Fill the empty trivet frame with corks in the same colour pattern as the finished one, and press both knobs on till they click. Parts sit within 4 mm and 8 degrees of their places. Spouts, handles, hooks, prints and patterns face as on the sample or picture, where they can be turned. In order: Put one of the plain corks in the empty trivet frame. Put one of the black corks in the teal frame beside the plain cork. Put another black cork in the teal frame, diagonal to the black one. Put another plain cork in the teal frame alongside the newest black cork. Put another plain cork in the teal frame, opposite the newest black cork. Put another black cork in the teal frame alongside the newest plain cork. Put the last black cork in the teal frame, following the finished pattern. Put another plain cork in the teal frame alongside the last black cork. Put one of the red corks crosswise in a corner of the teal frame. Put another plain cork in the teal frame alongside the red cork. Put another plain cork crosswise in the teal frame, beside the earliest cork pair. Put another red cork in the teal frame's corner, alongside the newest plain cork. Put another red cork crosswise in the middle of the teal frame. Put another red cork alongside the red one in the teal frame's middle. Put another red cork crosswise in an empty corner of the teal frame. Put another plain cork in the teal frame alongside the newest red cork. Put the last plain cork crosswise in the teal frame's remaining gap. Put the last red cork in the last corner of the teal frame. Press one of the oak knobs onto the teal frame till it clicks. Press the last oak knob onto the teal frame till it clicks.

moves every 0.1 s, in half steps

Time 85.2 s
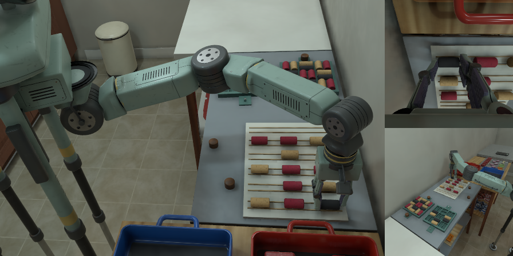C542 R559691388500600501401500512045e498639453

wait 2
R500498500500500500495
R500486500
R499470502
R494450516
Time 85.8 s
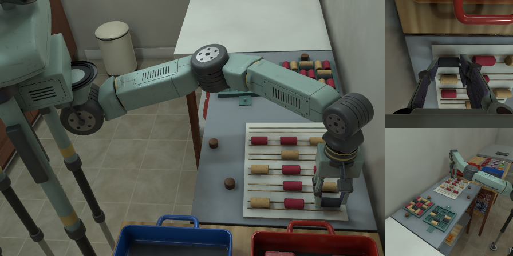C542 R559688388500600501401500512045e497637453

R490440536
R480450568
R474470595500498500500
R469488607
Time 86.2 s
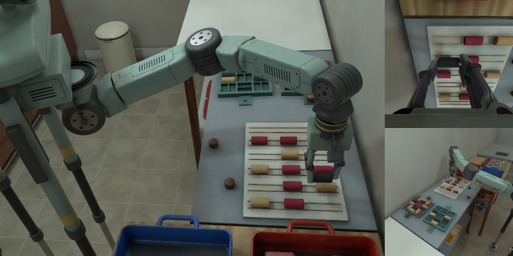C542 R555678401501600501401501512045e494632467

R468496611
R468500611
R469500609
R469502609501498502500
